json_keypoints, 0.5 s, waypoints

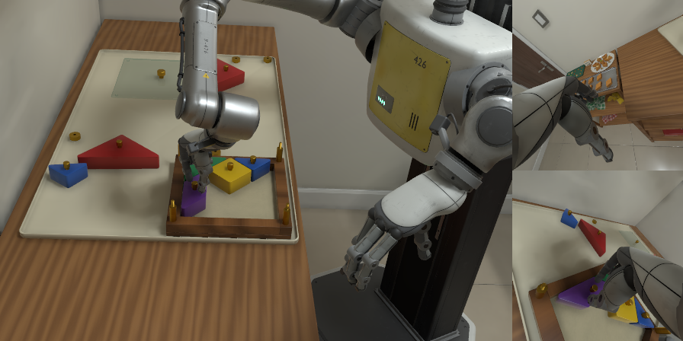R 575 -59 71, 0 -1 -100, 18 -98 1, 16, tips 15 28 134, 16 74 136, 7 47 73, -11 43 67. L 472 423 234, 0 0 -100, -100 0 0, 104, tips 9 10 133, 25 -112 135, 6 -113 135, -11 -113 131. Base. Camera 943 894 810, -39 -72 -57, -90 43 6
{"right": {"points": [574.8, -58.2, 190.6, 571.6, -41.2, 70.4, 578.0, -76.9, 70.7], "thumb": [14.8, 27.9, 134.4], "index": [16.4, 73.5, 135.9], "middle": [7.1, 47.3, 73.4], "ring": [-10.8, 43.4, 66.6]}, "left": {"points": [471.9, 423.5, 353.7, 410.4, 423.3, 233.5, 534.1, 423.3, 233.9], "thumb": [8.8, 9.9, 133.1], "index": [24.9, -112.4, 134.9], "middle": [6.5, -112.6, 135.3], "ring": [-11.3, -113.3, 131.3]}, "base": [0.0, 0.0, 0.000]}

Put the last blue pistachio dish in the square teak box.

{"right": {"points": [579.4, -62.9, 214.4, 576.1, -44.5, 94.4, 583.1, -81.4, 94.4], "thumb": [15.0, 27.0, 134.5], "index": [16.4, 74.0, 136.1], "middle": [6.2, 47.0, 79.7], "ring": [-10.8, 43.4, 71.3]}, "left": {"points": [471.9, 423.5, 353.7, 410.4, 423.4, 233.5, 534.1, 423.4, 233.9]}, "base": [-0.1, -0.1, 0.000]}
